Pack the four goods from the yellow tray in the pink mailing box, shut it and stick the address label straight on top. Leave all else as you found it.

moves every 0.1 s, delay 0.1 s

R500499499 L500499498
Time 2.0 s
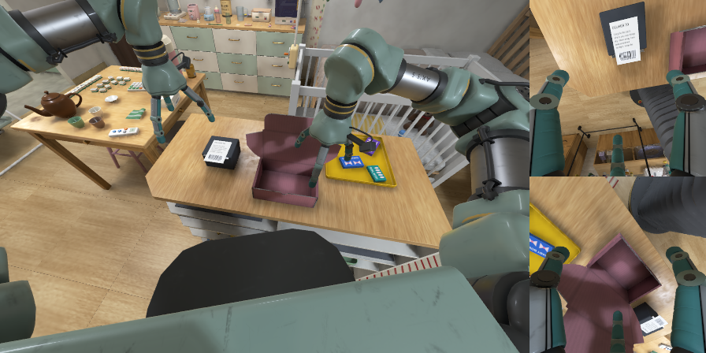C554 R540593331500600500401500486142t500418647i571541647m429541647e607550317 L444578356500600500599500514142t500582647i571459647m429459647e400528301

R500496499 L500496498
R500489499e499491501 L500489498e503491502
R499479498e499481501 L500479499e503482502
R499471498e498473501 L499470499e503474502
R499468498e498471501 L499468499e503472502
R500472499e499474501 L499472498e502474502
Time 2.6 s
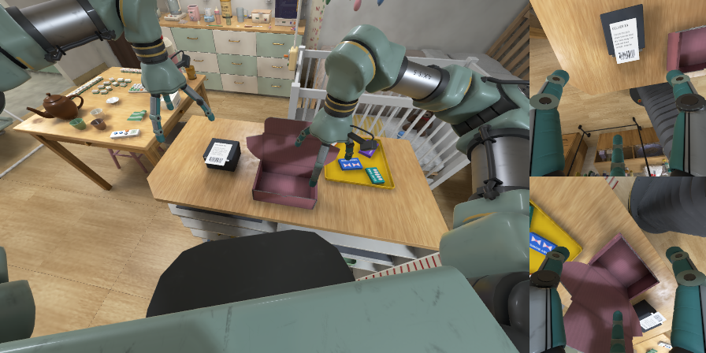C554 R540592331500600500401500486142t500418647i571541647m429541647e607549317 L444577356500600500599500514142t500582647i571459647m429459647e401527301

R500480499e499480501 L500480499e501480502
L500490499
hold
hold
hold
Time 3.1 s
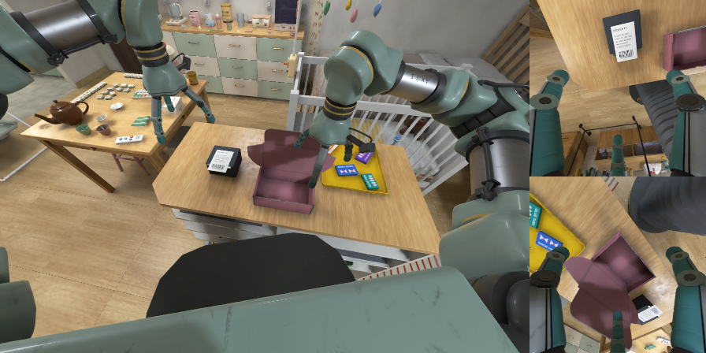C554 R540593331500600500401500486142t500418647i571541647m429541647e607551317 L444579356500600500599500514142t500582647i571459647m429459647e400529301

hold
hold
B500497504
B498488516
R500498499 B497475534
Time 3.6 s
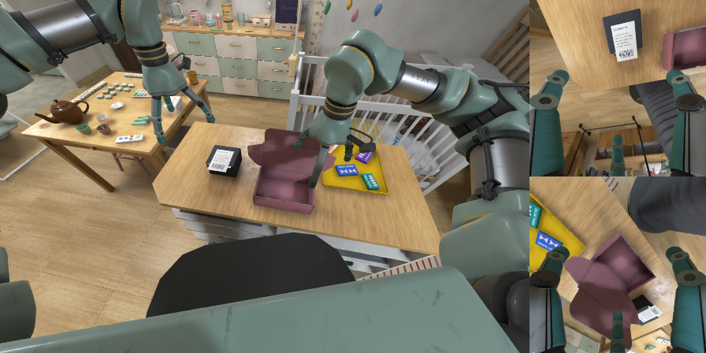C554 R540593331500600500401500486142t500418647i571541647m429541647e607550316 L445579356500600500599500514142t500582647i571459647m429459647e401528302

B496461551
B496452562
B495447568
B495449566
B496456558
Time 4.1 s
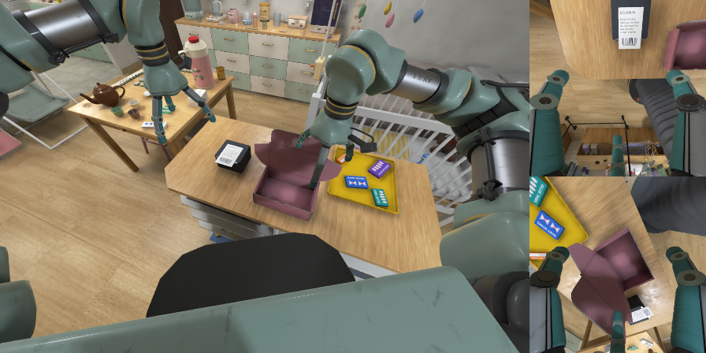C554 R540593331500600500401500486142t500418647i571541647m429541647e606550315 L445578356500600500599500513142t500582647i571459647m429459647e400528305

B497467544
B498481526
hold
hold
hold
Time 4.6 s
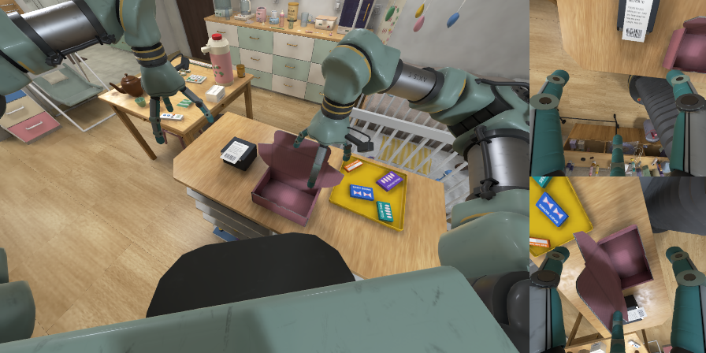C554 R539593331500600500401500486142t500418647i571541647m429541647e604550317 L443579356500600500599500514142t500582647i571459647m429459647e399529301

hold
hold
hold
hold
hold
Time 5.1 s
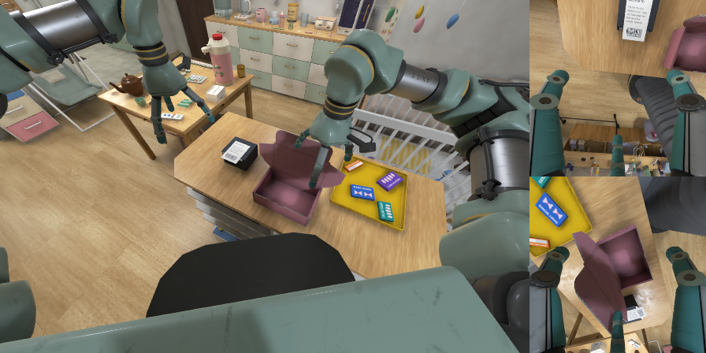C554 R540593331500600500401500486142t500418647i571541647m429541647e606550317 L444578356500600500599500514142t500582647i571459647m429459647e400528301

hold
hold
hold
hold
R507500498500495500500t500504500i497498500m503498500
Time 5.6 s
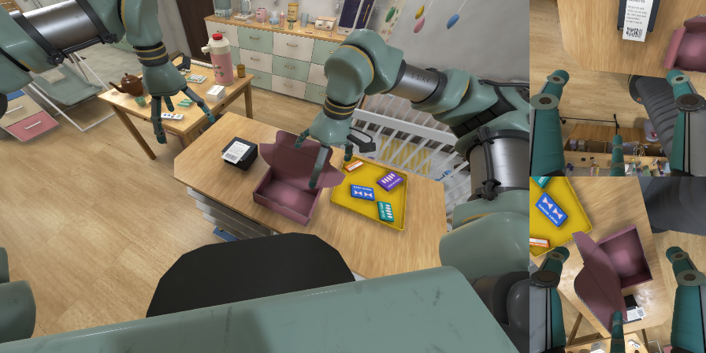C554 R540593331500600500401500486142t500418647i571541647m429541647e607550317 L444579356500600500599500514142t500582647i571459647m429459647e401528301

R514501498500488500500t500512500i490494500m510494500
R526502497500479500500i490494500m510494500
R535502496500472500500t500510500i491495500m509495500
R544503496500465500500t500507499i491495499m509495499
R550505496500460500500t500506500i491495500m509495500
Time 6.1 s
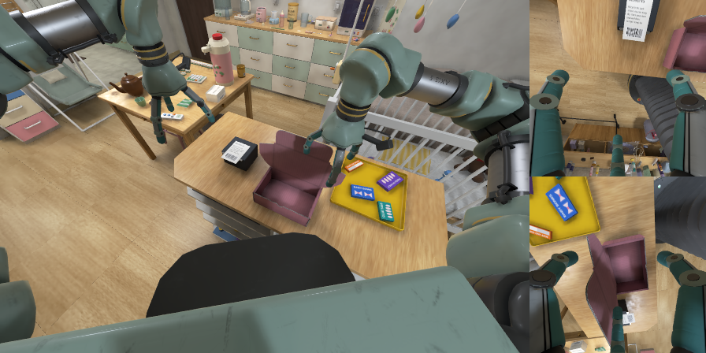C554 R549594330500600500407500463121t500431647i559534647m441534647e613549312 L444579356500600500599500514142t500582647i571459647m429459647e401528301

R556508499500458500500t500505500i491495500m509495500
R561512502500458500500t500506500i490494500m510494500
R565517508501461500500t500507500i491495500m509495500
R567521513501465500500t500508500i496498500m504498500
R566525517501471500500t500508500i496498500m504498500
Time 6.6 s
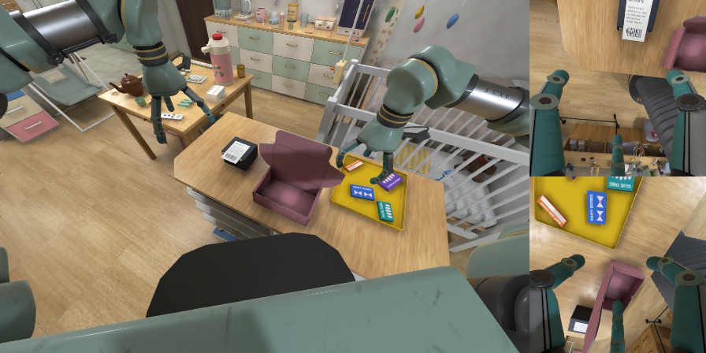C554 R573599331499600500444499417093t500441647i546526647m454526647e630548294 L444578356500600500599500514142t500582647i571459647m429459647e400528301

R565527520500476499500t500508500
R563530523500479499500t500504500i489493499m511493499
R561532525501480499500t500499500i499499500m501499500
R559536525501481499500t500505500i495497500m505497500
R557538525501482499500t500502500i504503500m496503500
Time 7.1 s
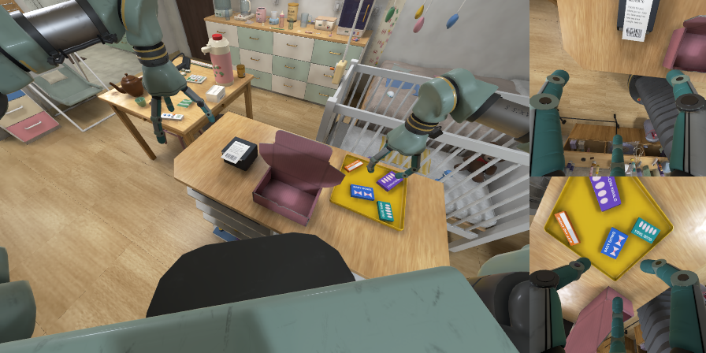C554 R601612341499600500475499403079t500448647i539523647m461523646e637552281 L444579356500600500599500514142t500582647i571459647m429459647e400528301

R555540526501483499500i503502500m497502500
R553542526501483500500
R548543524501485500500
R541543521501487500500
R527539514501491499500
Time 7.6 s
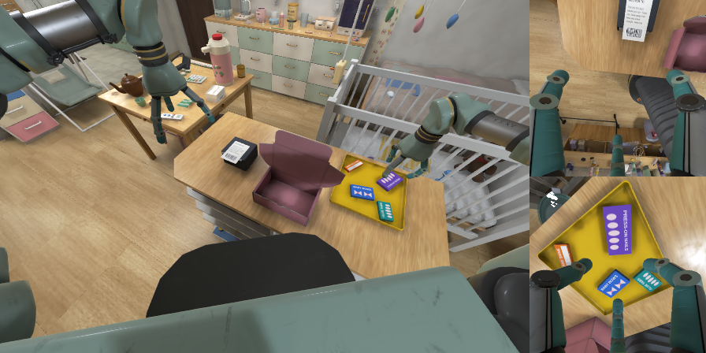C554 R624630352499600499498499400082t500451647i542525647m458525647e636556283 L444579356500600500599500514142t500582647i571459647m429459647e400528301

R513532507
R503520501
hold
hold
R499498499500500500500
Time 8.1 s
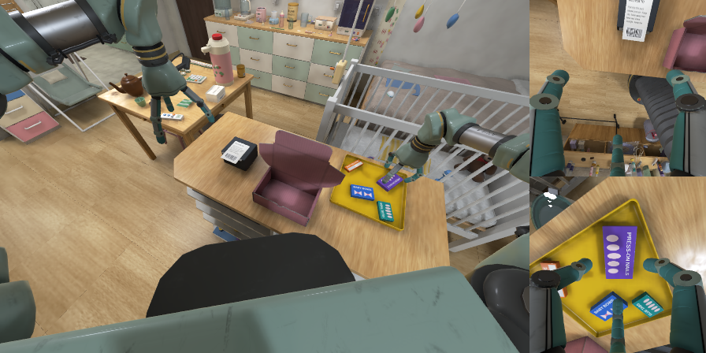C554 R629641354500600500505500400082t500451647i543525647m457525647e634561286 L444578356500600500599500514142t500582647i571459647m429459647e400528301

R499498499
hold
R499500499
R499508498
R500518497
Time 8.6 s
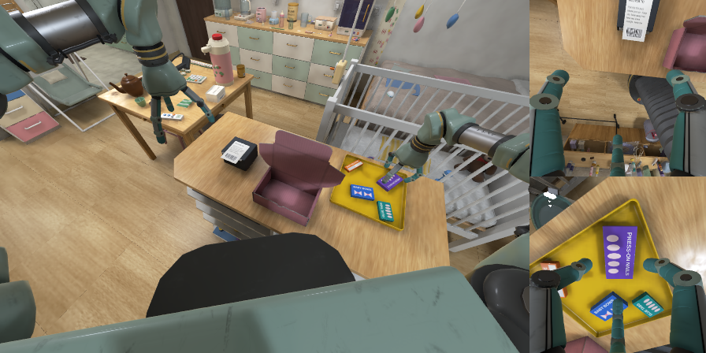C554 R629641355500600500505500400082t500451647i543525647m457525647e634561287 L444579356500600500599500514142t500582647i571459647m429459647e400528301

R500523496
R500522497
R500520498e494507508
R499517498
R499511499
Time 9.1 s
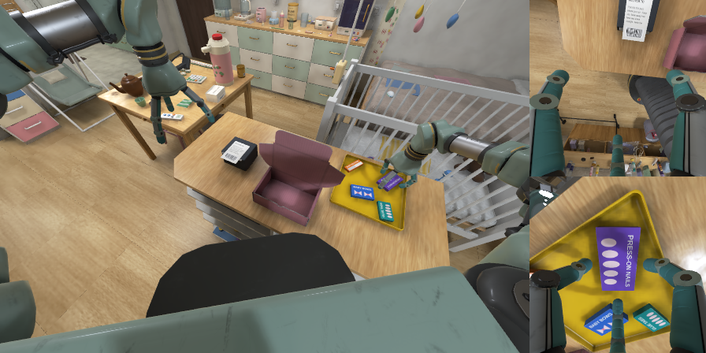C554 R629651354500600500505500400082t500451647i543525647m457525647e632565288 L444578356500600500599500514142t500582647i571459647m429459647e400528301

hold
hold
Rt500504500i496498500m504498500
Rt500512500i490494500m510494500
Rt500512500
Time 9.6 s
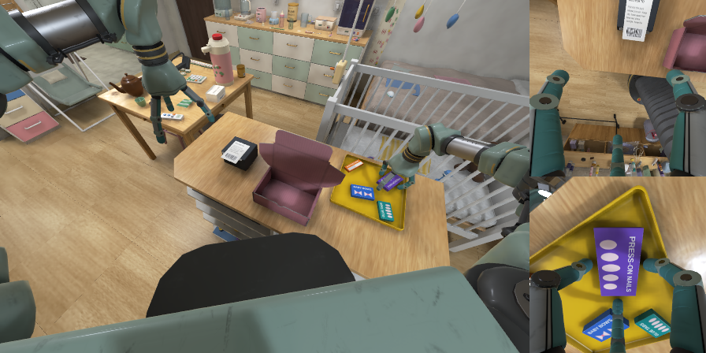C554 R630653354500600500504500400080t500452647i542524646m458524647e632565289 L444578356500600500599500514142t500582647i571459647m429459647e400528301

Rt500501500i498499500m502499500
Rt500505499i493496499m507496499
Rt500508498i489493498m511494498
Rt500511498i487492497m513492497
Rt500510498i488492497
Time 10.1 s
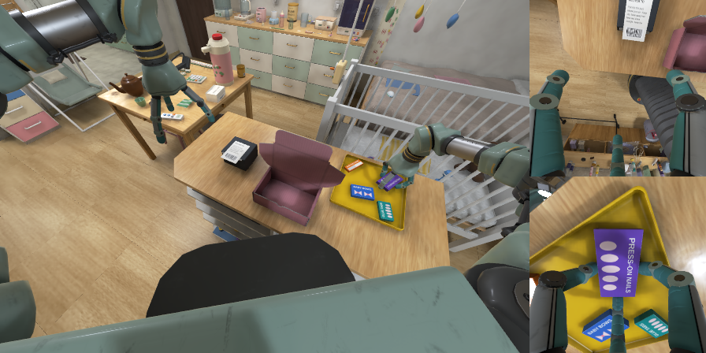C554 R630653354500600500504500400059t500462646i533520646m469518646e632565289 L444578356500600500599500514142t500582647i571459647m429459647e400528301

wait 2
R499490499
R498479499
R497466498500501500500
R493460494500503500500
R479462481500511500500i490490498m506497499
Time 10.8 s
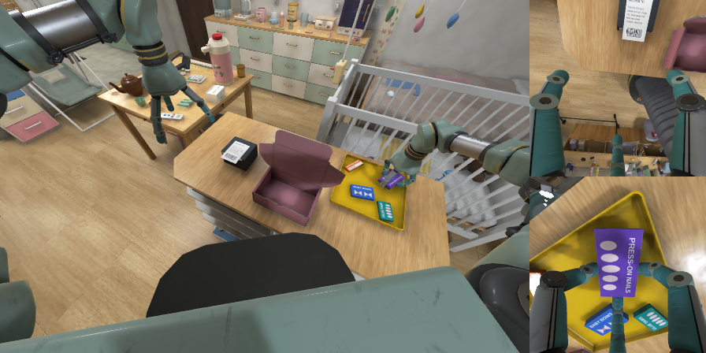C554 R629648354500600500504500400056t500463646i532520646m471516645e633563288 L444578356500600500599500514142t500582647i571459647m429459647e400528301

R463470467500519500500t500509498i491489497m503499500
R450479455500525500500t500507498i494489498m499502501
R444486451500528500500t500506499i497491499m498501501
R441490450500527500500t500504499i498492499m497502501
R438492452499526500500t500503499i499494499m496502500
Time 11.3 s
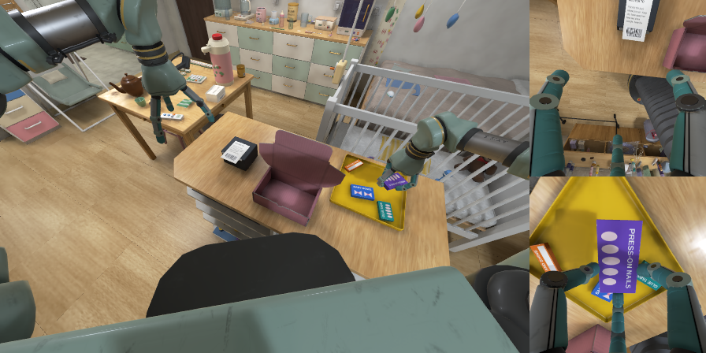C554 R615637342500600500479500402053t500463646i531520646m475515645e639558278 L444578356500600500599500514142t500582647i571459647m429459647e400528301

R437492454499522501500t500502499i499496499m496502500
R436491456499519501500t500504499i497495499m498501500
R435491458500515501500t500507499i492493498m503498499
R433490461500513500500t500510498i489491497m507496498e487505528
R431490466500510500500m507496498
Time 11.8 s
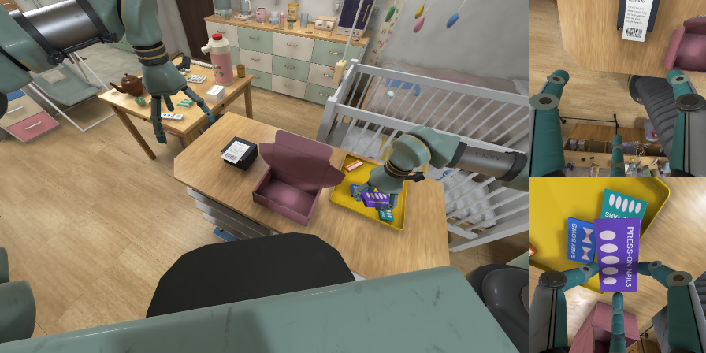C554 R589634323500600500450500414057t500462646i533520647m471517645e639559276 L444578356500600500599500514142t500582647i571459647m429459647e400528302

R429490473499508500500t500510498i489489497m506496499
R427492483499506501500t500508498i492490497m501499500
R425493495499505501500t500506499i495491498m497501501
R426496508500504501500t500505499i497492498m495503501
R427498519t500504500i498494499m495504502
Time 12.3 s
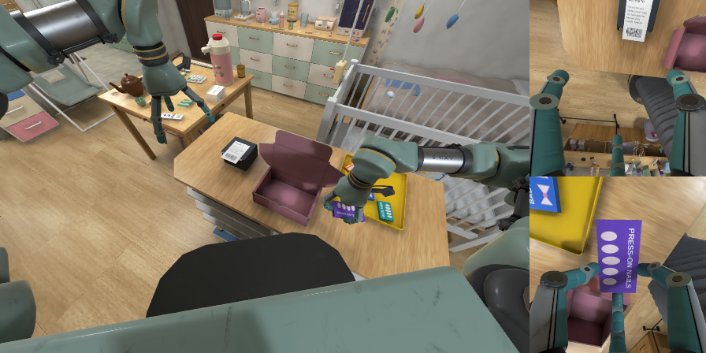C554 R559630314500600500440500420051t500463646i531520647m477514644e627564297 L444578356500600500599500514142t500582647i571459647m429459647e400528302

R431500530500502500500t500503499i498495499m496503501
R434501537t500504499i496495499m498501501
R439501539t500505499i495494499m500499500e438502538
R444502537t500508498i493492498m503497499
R455501531t500510498i489490497m507496498
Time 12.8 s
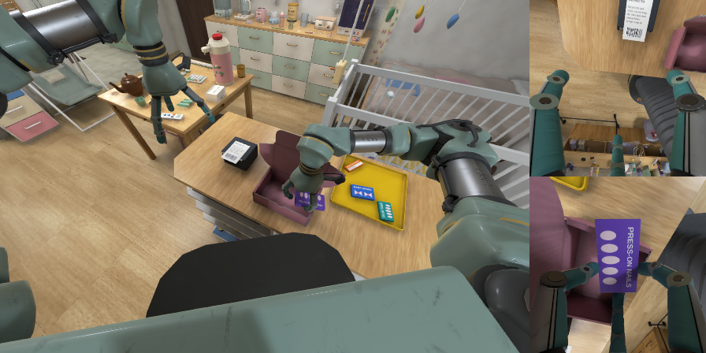C554 R530631326500600499438500422057t500462647i533520647m472517646e600569320 L444578356500600500599500514142t500582647i571459647m429459647e401528301

R466501523i490491497
R481499513t500508498i492491497m503499499
R491499505t500506499i495492498m498502501
Rt500504499i497493499m495503501
Rt500503499i498494499
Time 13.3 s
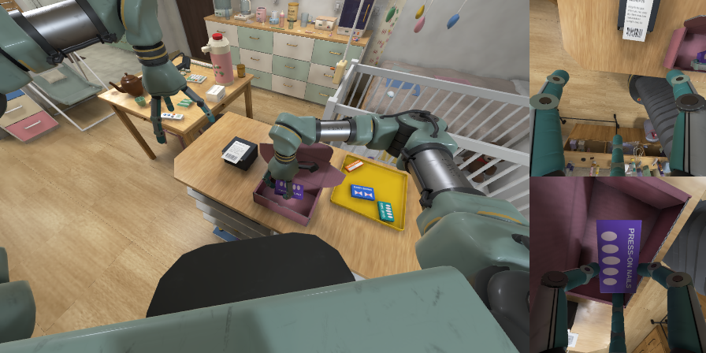C554 R517632335500600499438500422052t500463647i532521646m476514644e586568326 L444578356500600500599500514142t500582647i571459647m429459647e401528301

Ri498495499m496502501
Rt500503500m497501501
Rt500506499i494493498m501499500
R501498498t500510498i489490497m507496498
hold
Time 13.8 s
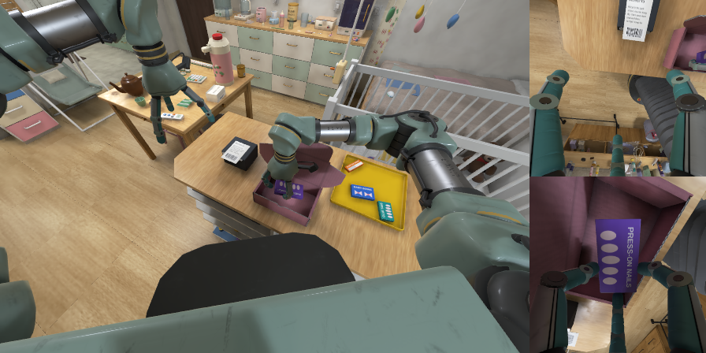C554 R517632336500600500438500422057t500462647i533520646m471516646e586568326 L444578356500600500599500514142t500582647i571459647m429459647e401528301

Rt500509498i491491498m504498499
Rt500506498i495492498m498501500
R500498499t500505499i497493499m496503501
Rt500504499i498494499m495503501
Rt500503499i498495499m496502501
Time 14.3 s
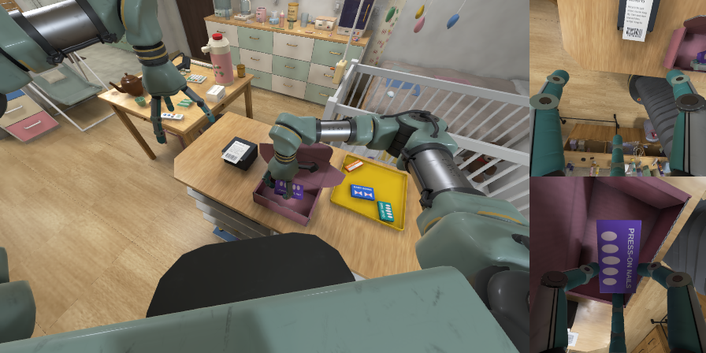C554 R517632335500600500438500422053t500463647i532520647m475514645e586568326 L444578356500600500599500514142t500582647i571459647m429459647e401528301

R502503499i498496499m496502501
R505512500t500505499i495494499m500499500
R507522500500499500500t500508499i491491498m505497499
R506530500t500510498i488490497m508495498
R504533500
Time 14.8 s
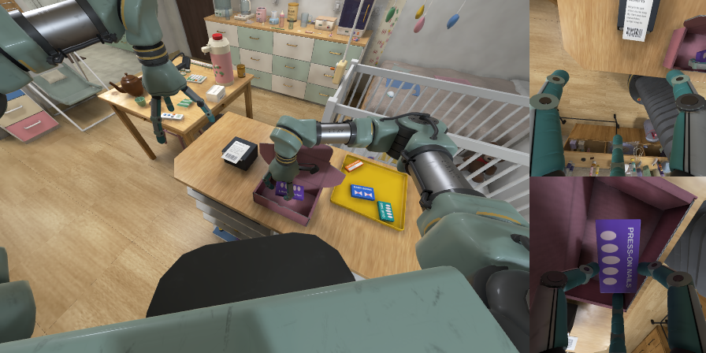C554 R518635336500600500438500422056t500463647i533520647m472516645e587570325 L444578356500600500599500514142t500582647i571459647m429459647e401528301

R502534500t500508498i493491497m502499499
R501530499t500506499i496491498m497502501
R500524498t500504499i498493499m496503501
R500518498i498494499m495503501
R500514499t500503499i498495499
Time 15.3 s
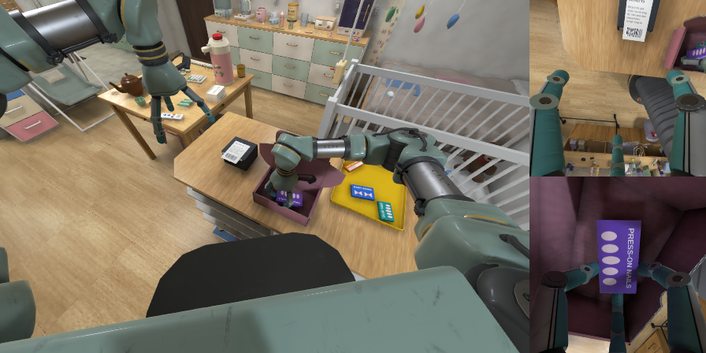C554 R519649336500600499439499421054t500463647i532520647m474515645e587579323 L444578356500600500599500514142t500582647i571459647m429459647e401528301

R500510499t500502500i499498500m499500501
R500505499t500501500i499500500m502499500
R500501499t500499500i500501500m501499500
Rt500497500i501501500m500500499
Rt500496500i503501500m497502500
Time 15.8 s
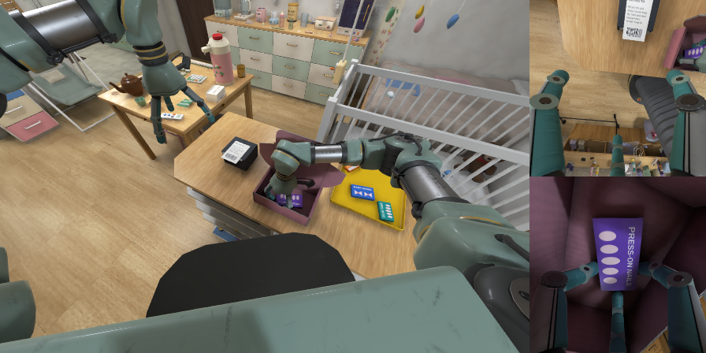C554 R519653336500600500439500421057t500462647i534521647m473515646e587581322 L444578356500600500599500514142t500582647i571459647m429459647e401528301

Rt500494500i505502500m492505501
Rt500497500i504501500m491505501
Ri502500500m493504501
hold
hold
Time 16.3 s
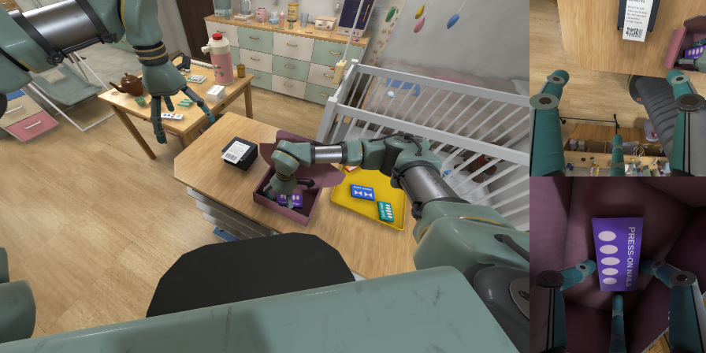C554 R519653336500600500439500421069t500456647i538523647m465520646e587581322 L444578356500600500599500514142t500582647i571459647m429459647e401528301

Rm499501500
Rm499501500
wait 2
R500487499
R500474499t500496500i503501500m496502500
R500457499t500494500i505503500m494503500
R502448497
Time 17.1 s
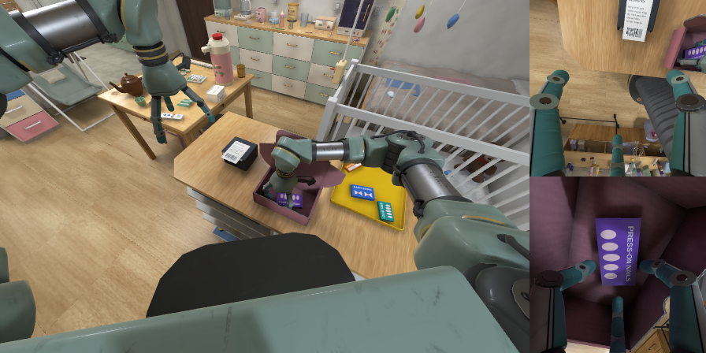C554 R519646336500600500438500421076t500453647i540523647m461523647e587577323 L444578356500600500599500514142t500582647i571459647m429459647e401528301

R509442491
R520441482500501500500m498501500
R533445470
R544450461500502500500
R552456459
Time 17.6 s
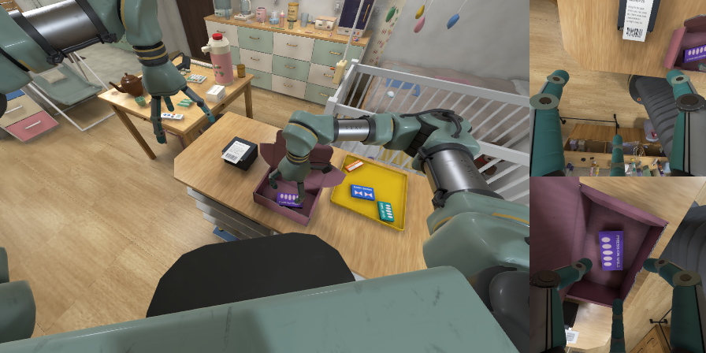C554 R526625330499600500438500422083t500451647i543525647m457525646e594566323 L444578356500600500599500514142t500582647i571459647m429459647e401528301

R558460462500502500500
R565466470499502499500
R570470480499502499500
R574476492499502499500
R576482503499502500500
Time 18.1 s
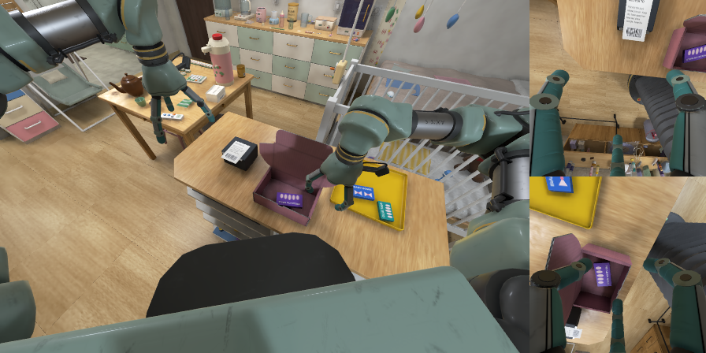C554 R552610317500600500436500423083t500451647i543525647m457525646e618556308 L444578356500600500599500514142t500582647i571459647m429459647e400528301

R576491513500502500500
R573501522500502500500
R566516530500502499500
R557529537500502499500
R545543541500502499500
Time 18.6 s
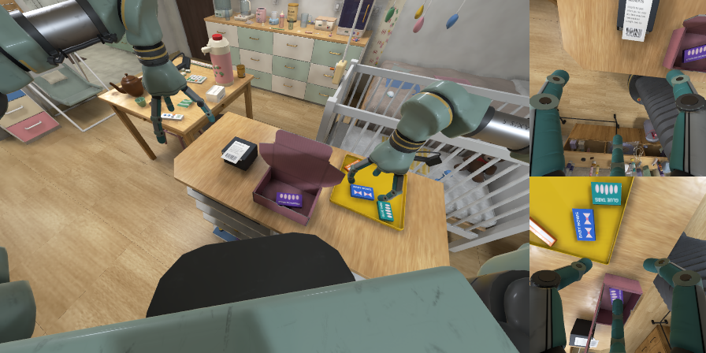C554 R582610325499600500433499426083t500451647i543525647m457525646e637552282 L444578356500600500599500514142t500582647i571459647m429459647e400528302

R535551544501502499500
R526556541e490514519
R520556536501501499500
R512549524
R505540513
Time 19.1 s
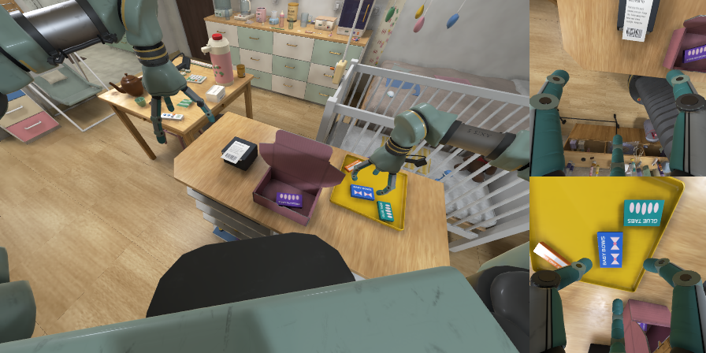C554 R597632341500600499432499427083t500451647i543525647m457525646e636558283 L444579356500600500599500514142t500582647i571459647m429459647e400528301

R500524504
R499511500
hold
hold
hold
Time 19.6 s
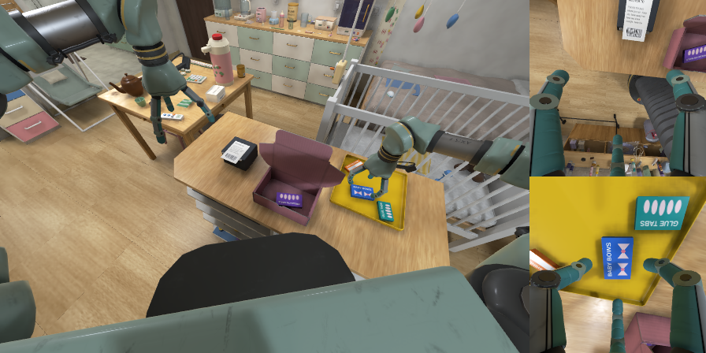C554 R598640344500600500431500427083t500451647i543525647m457525646e634562286 L444578356500600500599500514142t500582647i571459647m429459647e400528301

hold
hold
R498498499
R497497499
hold
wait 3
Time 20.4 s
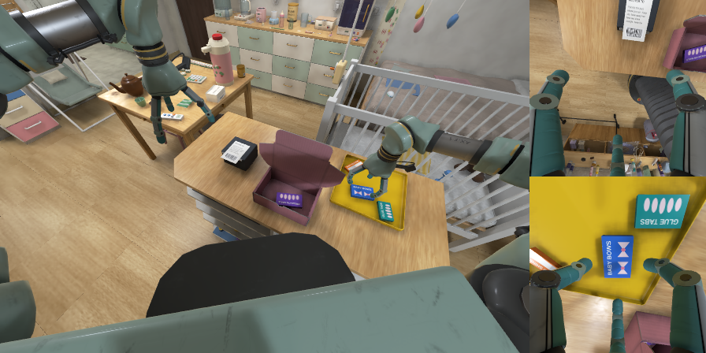C554 R597640344500600500432500427083t500451647i543525647m457525646e634561286 L444578356500600500599500514142t500582647i571459647m429459647e400528301

R500507499
R501515499
R501521499
R501520499
R501518499
R500516498
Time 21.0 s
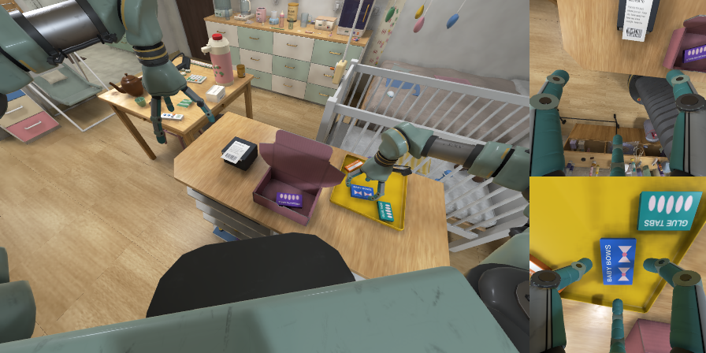C554 R598646344500600500432500427083t500451647i543525647m457525646e633564287 L444578356500600500599500514142t500582647i571459647m429459647e400528301

R500514499
R499513499
R499508499
R499504499
hold
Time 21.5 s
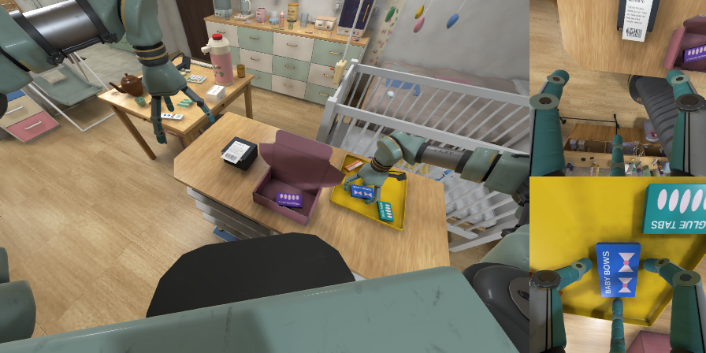C554 R598653344500600500432500427083t500451647i543525647m457525646e632567288 L444578356500600500599500514142t500582647i571459647m429459647e400528301

Rt500504500i496498500m504498500
Rt500512500i490494500m510494500
hold
Rt500505500i490494500m509495500
Rt500505500i496497500
